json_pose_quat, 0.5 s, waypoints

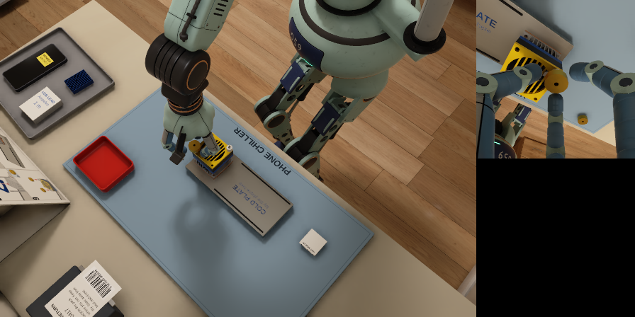R 464 180 114, 0 0 -100, 35 -94 0, 33, tips 0 -24 146, 22 12 147, -21 12 147. Base. Camera 602 598 888, -23 -40 -89, -86 51 -1
{"arm": {"position": [0.464, 0.180, 0.114], "rotation": [0.000, -0.984, -0.179, 0.002], "gripper": 0.033, "thumb": [0.000, -0.024, 0.146], "index": [0.022, 0.012, 0.147], "middle": [-0.021, 0.012, 0.147]}, "base": [0.000, 0.000, 0.000]}

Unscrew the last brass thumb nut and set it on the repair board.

{"arm": {"position": [0.464, 0.179, 0.115], "rotation": [0.001, -0.946, 0.324, 0.000], "index": [0.021, 0.012, 0.147], "middle": [-0.021, 0.012, 0.146]}, "base": [-0.001, 0.000, 0.000]}
